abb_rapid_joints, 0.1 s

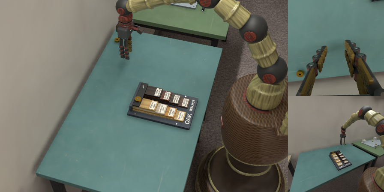R joints 23 32 18 69 0 61 -1, 676 -278 103, 0 1 -100, 39 92 0, 44. Torso joints 158. Base. Camera 580 1215 1487, 1 -65 -76, -100 0 -1
MoveAbsJ [23.5,32.1,18.0,69.0,0.4,60.8,-0.7], vmax, fine, tool0;
g_MoveTo 44.3;
Set_torso [158.0];
Set_base [0.0,0.0,0.0];

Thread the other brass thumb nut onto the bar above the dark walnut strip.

MoveAbsJ [26.8,37.4,16.3,63.5,0.1,62.3,-29.9], vmax, fine, tool0;
